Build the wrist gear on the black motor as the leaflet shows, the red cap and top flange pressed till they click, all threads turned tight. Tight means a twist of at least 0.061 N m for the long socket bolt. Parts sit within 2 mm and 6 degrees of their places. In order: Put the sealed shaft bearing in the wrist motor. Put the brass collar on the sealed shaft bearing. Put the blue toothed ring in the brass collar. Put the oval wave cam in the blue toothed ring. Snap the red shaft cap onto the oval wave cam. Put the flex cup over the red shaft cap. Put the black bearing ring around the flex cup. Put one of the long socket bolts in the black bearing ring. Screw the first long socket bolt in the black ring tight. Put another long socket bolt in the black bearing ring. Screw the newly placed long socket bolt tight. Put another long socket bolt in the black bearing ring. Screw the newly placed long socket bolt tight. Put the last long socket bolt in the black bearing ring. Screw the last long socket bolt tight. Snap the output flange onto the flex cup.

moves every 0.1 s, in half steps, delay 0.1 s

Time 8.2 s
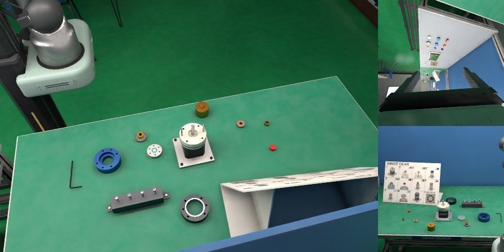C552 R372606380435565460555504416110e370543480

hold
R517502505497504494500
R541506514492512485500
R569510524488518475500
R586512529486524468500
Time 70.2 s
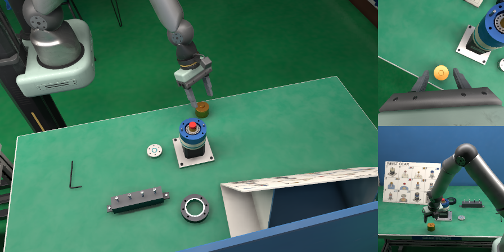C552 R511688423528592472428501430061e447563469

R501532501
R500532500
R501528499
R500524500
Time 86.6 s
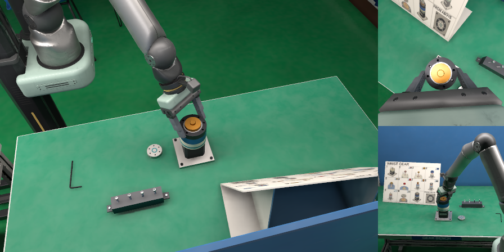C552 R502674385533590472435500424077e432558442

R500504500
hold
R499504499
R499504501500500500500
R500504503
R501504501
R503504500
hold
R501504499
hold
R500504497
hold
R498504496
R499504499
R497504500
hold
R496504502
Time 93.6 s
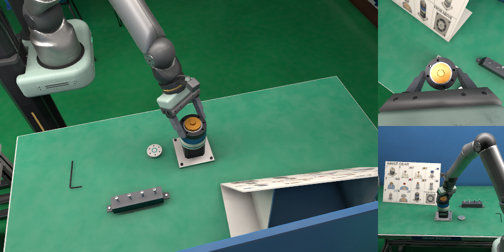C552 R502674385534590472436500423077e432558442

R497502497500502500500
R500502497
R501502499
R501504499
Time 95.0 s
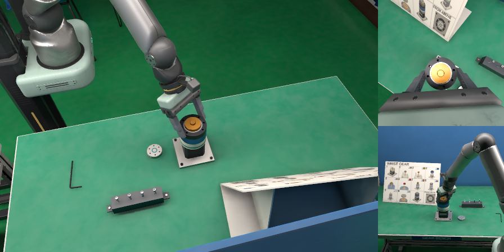C552 R502674385533590472435500424077e432558443

R496500502499500499500
R496502502
R496504502
hold
R497506500
R499504499
hold
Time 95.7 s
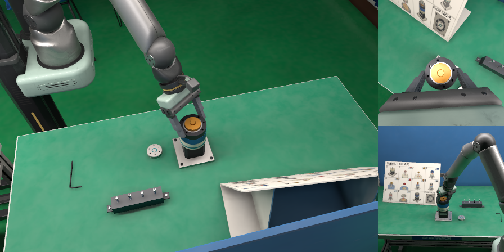C552 R502674385534590471435500424077e432558443

hold
R500504497
R498504496
R500504494
R501504493
R500504492
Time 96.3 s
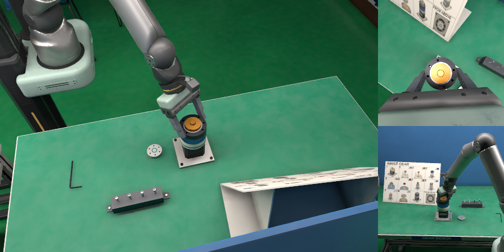C552 R502674385534590471435500424077e432558442

R497504489
R498504487
R498504484
R498502487
R497504492
R497504494499500501500
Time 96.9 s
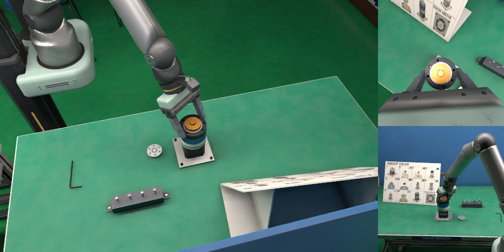C552 R502674385534590472435500424077e432558442

R496502499
R496504502
R497504503
R497504503
hold
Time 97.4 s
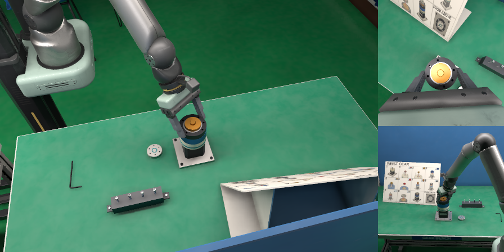C552 R502674385534590471435500424077e432558442

R499504501
hold
R496504502
R494504503
R493504502
hold
R490504502
R487506502
R483504503
hold
R487502502500502503500
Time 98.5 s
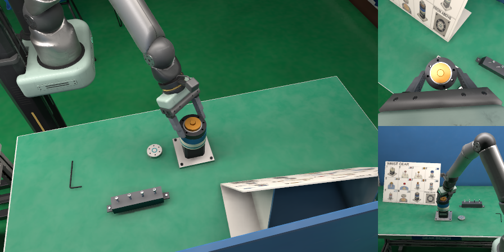C552 R502674385534589471435500424077e431557443

R492498500500504503500
R496498499
R500500497
R503502497501498501500
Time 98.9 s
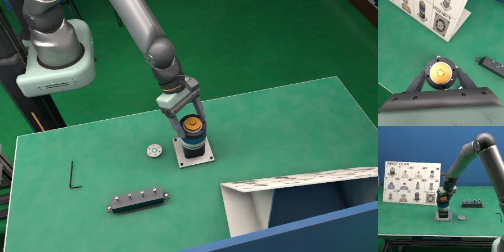C552 R502674385534589471435500424077e432558443

R503504497500494503500
R501504499499494501500
hold
R500504500500500500500
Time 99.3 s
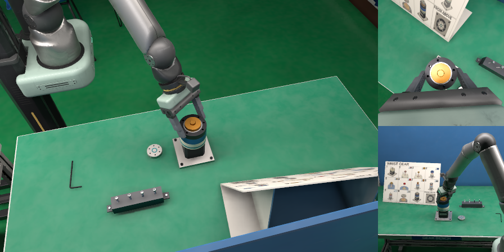C552 R502674385534590472436500423077e432558442

R499504501499504501500
R499504501499508501500
hold
hold
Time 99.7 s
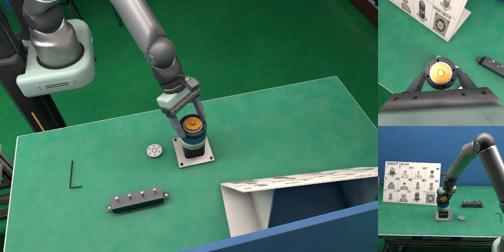C552 R502674385534589471434500425077e432558443

R499504504
R496504507
R497504509
R499504510
R497504511
R498504511501500501500
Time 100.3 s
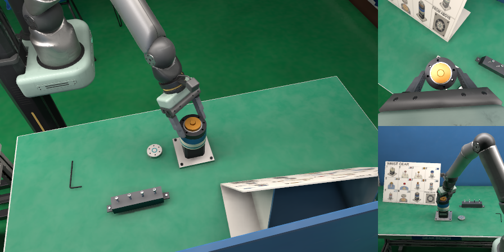C552 R502674385534589470434500425077e432558443

R500506508501496501500
R500506506501492501500
R501504501500492503500
R501504499
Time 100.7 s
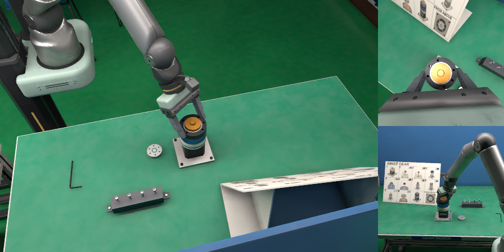C552 R502674385534589472436500423077e432558442

R501504499499500501500
R500504497499506501500
R500504497500512500500
R499504499500510503500
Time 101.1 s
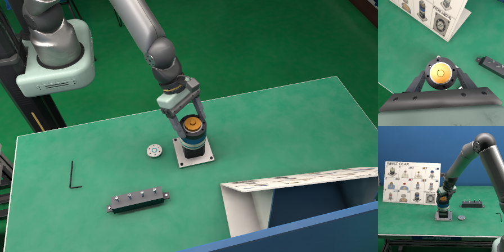C552 R502674385533590471434500425077e432558443

hold
R501504499
R503504500
hold
R506504500
R507504498
R510504498
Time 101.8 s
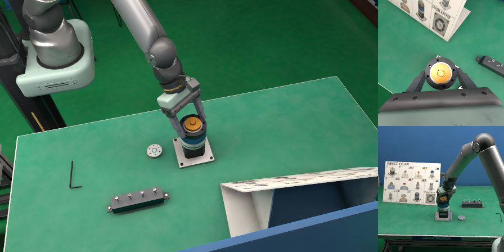C552 R502674385533590471434500425077e433558443

R513504498
R510504498499498499500
R507504501499486499500
R503502503499480499500
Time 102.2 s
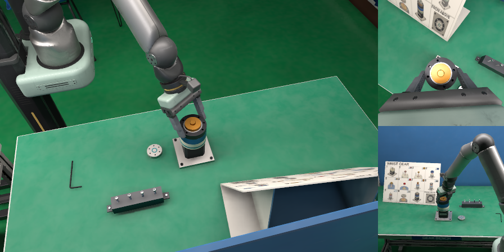C552 R502674385533590471435500424077e432558442

R500502503
R497502503500494500500
R497504503501506501500
R497504503501514501500
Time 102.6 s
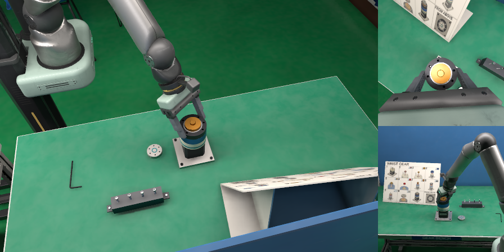C552 R502674385535589472437500422077e431558442

R496504502501512501500
R496504502
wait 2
R500498500500500500500
hold
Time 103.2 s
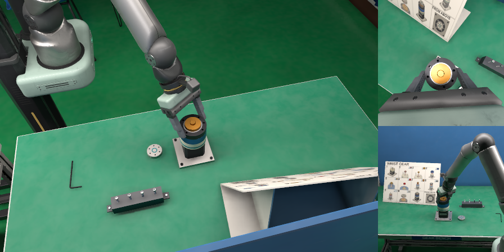C552 R502674385533590470434500425077e433558443

hold
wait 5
R500500500500500500510
R500500500500500500509
hold
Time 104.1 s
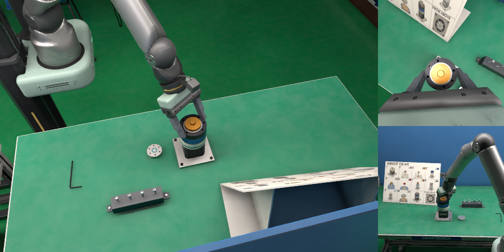C552 R503674385533589470434500425079e433558443

hold
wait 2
R497474500501508501500
R493450496503510503500
R488448486506508503500
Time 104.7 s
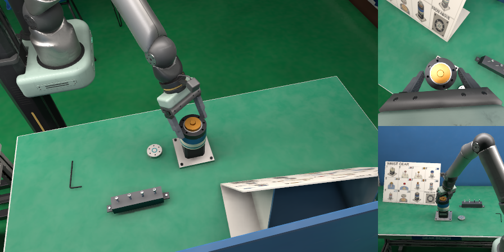C552 R502670385532590470431500427086e431556446

R479462467510512504500
R469490451517520505500
R463512440520526508460
R458526430521528509460
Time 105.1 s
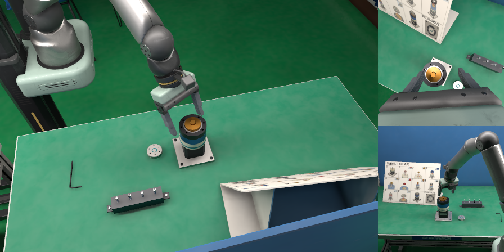C552 R498664379527593474425504434086e428556443

R457528432523528511460
R456528433522530512470
R457528432519530512500
R457528432517530514500
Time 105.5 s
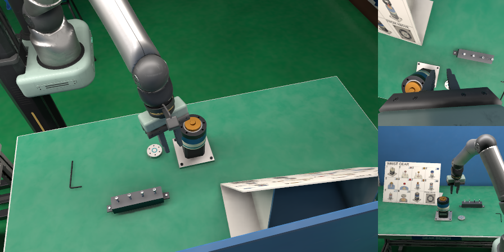C552 R488670363514598486412506454020e432563431

R456530433517530514500
R462538442513528512500
R467546450512522511500
R481550468507514507500
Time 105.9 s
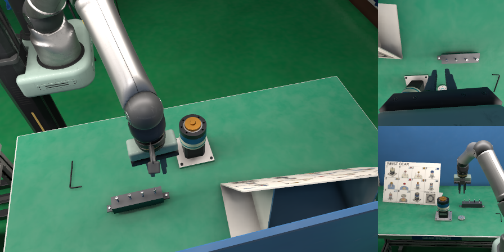C552 R478678348501600498403501478020e438578416

R490546485502506504500
R497528497
R500510500500500500500
R500500500
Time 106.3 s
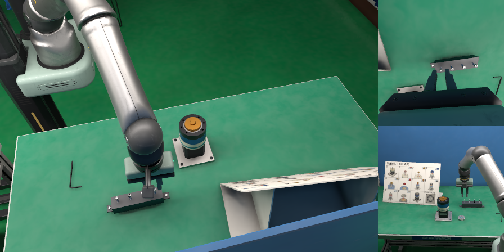C552 R476686344498600500402498482020e440582413

hold
hold
R501514499499498499500
R501526499498496496500
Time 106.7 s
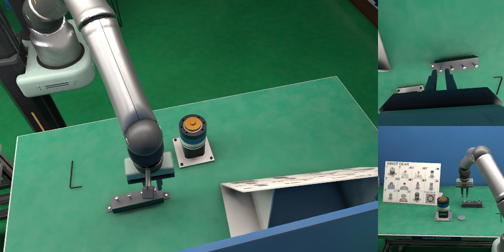C552 R476686344499600500402499482020e440583413

R500528500
R500522500
hold
R500504500
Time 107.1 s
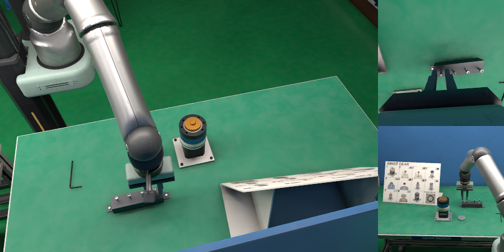C552 R476692344500600500402500480020e440585412

hold
hold
R500500500500500500480
hold
hold
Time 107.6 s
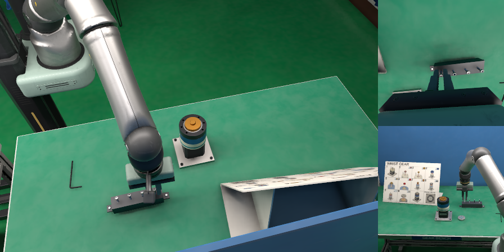C552 R476692344500600500402500480007e440585412

hold
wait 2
R500470500
R501438501
R507418513500504500500
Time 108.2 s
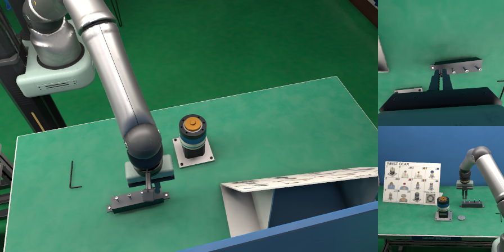C552 R476687344500600500402500480007e440583412

R518414525500508500500
R532424547500516500500
R543440568501524501500
R550452578501528501500
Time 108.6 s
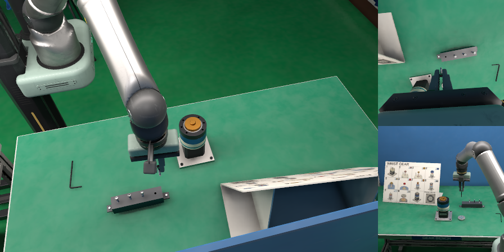C552 R482670352501600500401501490007e438574421

R553454581500528500500
R552456579500528500500
R547460572500526500500
R534474554501520501500
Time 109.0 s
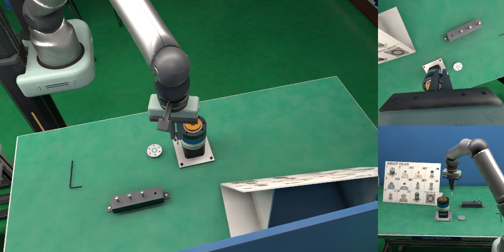C552 R493660370500600499401500512007e440567434

R522488535500512500500
R513502518501506499500
R507512510
R503510503500502500500
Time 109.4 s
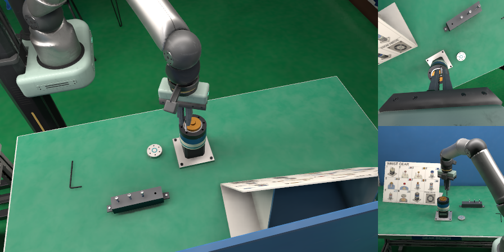C552 R497658377500600500402500520007e442565440

hold
R500500500
hold
hold
hold
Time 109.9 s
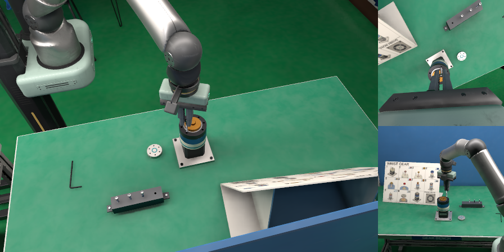C552 R498659377500600500402500521007e442566440

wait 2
R500502500
hold
R500504500
R499506499
R499510499
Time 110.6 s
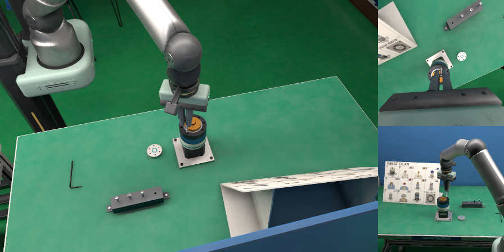C552 R498660377500600500402500521007e442566440

R500510500
R501512501
R499512501
R499510501
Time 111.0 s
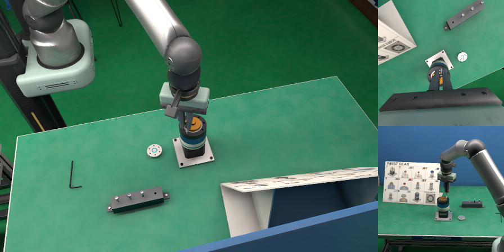C552 R498662377500600500402500521007e443567439

R500510500
R501512499
R500512500
R500510500
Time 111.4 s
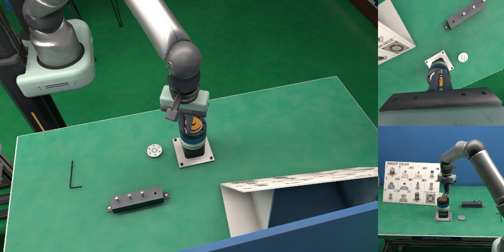C552 R498665377500600500402500521007e444567439

R500510500
R500510500
R500512500
R500512500
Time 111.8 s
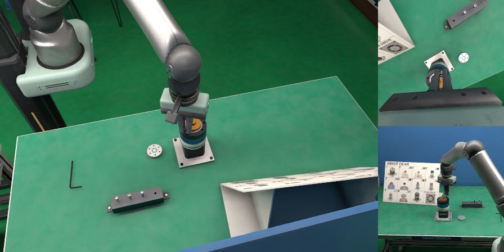C552 R498667377500600500402500521007e444568439

R500512500
R500510500
R500510500
R500510500
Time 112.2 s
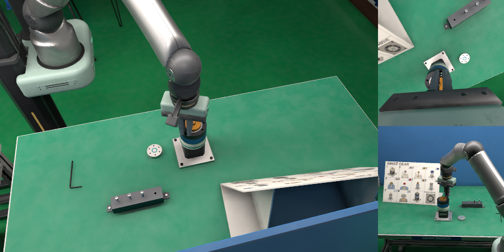C552 R498669377500600500402500521007e445569438

R500506500
hold
hold
R497502500500546500500
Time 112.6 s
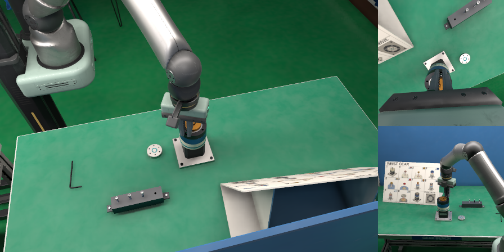C552 R498670377500600500402500521007e445569438

R494502503500592500500
R494502503500608500500
R496502504500602500500
R497502503500564500500
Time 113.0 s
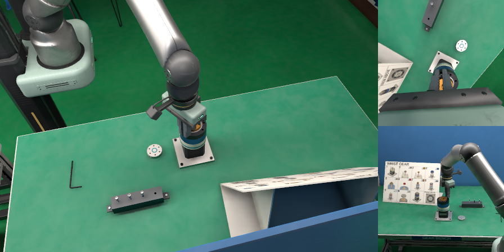C552 R497670378500600500436500577007e448570442

R499502501500514500510
R500502497500462500505
R501502496500422500500
R504500496500404500500
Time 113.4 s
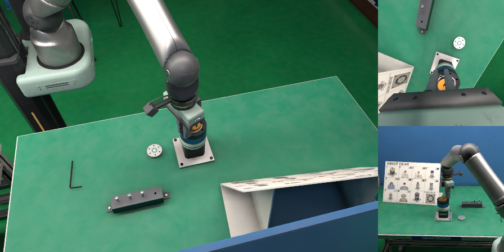C552 R497671378500600500433500574012e449571443

R506500497500398500500
R507502498500398500500
R507500498500408500500
R504500498500444500500
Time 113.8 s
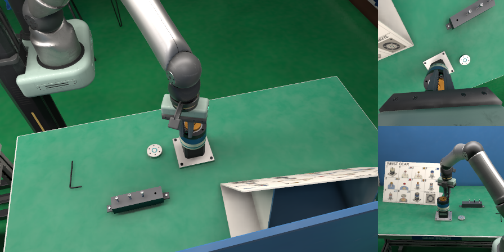C552 R498671377500600500400500507012e445570438

R500500500500488500488
R497500503500544500500e502500504
R493500502500592500500
R493500504500608500500
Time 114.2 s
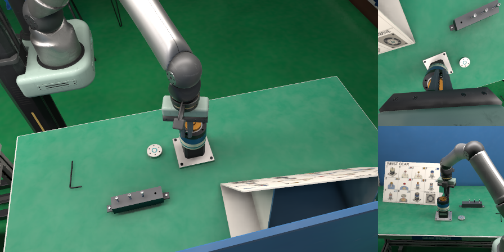C552 R498671377500600500401500516007e444570436

R493500504500612500500
R495500506500612500500
R496500507500604500500
R499500504500562500500
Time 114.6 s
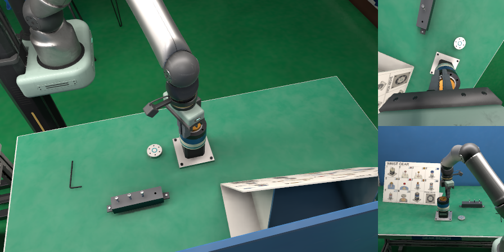C552 R496671378500600500447500585007e449571442

R499500501500512500510
R501500499500456500505
R503500497501410501500
R504500496501390501500
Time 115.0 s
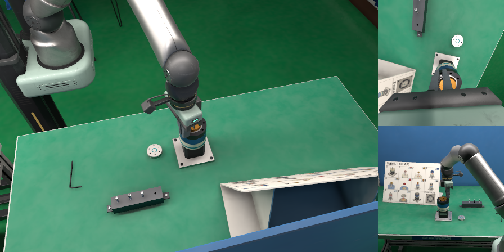C552 R496671378500600500441500581007e449571443

R506500497501388499500
R507498498501388499500
R507500498500396500500
R504500498500436500500
